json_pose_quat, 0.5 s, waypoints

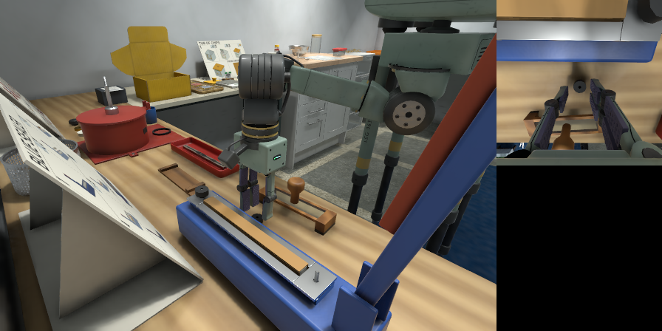R 679 -62 845, 0 0 -100, 5 -100 0, 38. Base. Camera 979 268 1161, -57 -69 -46, -77 64 0
{"arm": {"position": [0.679, -0.062, 0.845], "rotation": [0.001, 1.000, 0.024, 0.000], "gripper": 0.038}, "base": [0.000, 0.000, 0.000]}

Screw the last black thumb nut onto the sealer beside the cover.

{"arm": {"position": [0.680, -0.063, 0.824]}}
